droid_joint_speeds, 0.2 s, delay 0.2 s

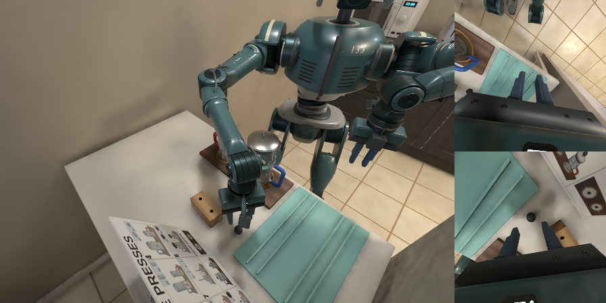R joints 84 19 -95 60 -92 81 6, 584 -132 888, 0 0 -100, 58 -81 0, 46. L joints 127 38 -124 126 -71 67 -107, 348 141 1000, -1 0 -100, 4 100 0, 22. Torso joints 401. Base. Camera 873 -52 1424, -67 -28 -68, -38 93 0

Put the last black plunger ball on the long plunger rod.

[-0.26, -0.11, -0.07, -0.26, -0.10, -0.26, -0.11, 0.58, 0.00, 0.00, 0.00, 0.01, 0.00, 0.00, 0.00, 0.80, 0.000, 0.000, 0.000, 0.00]
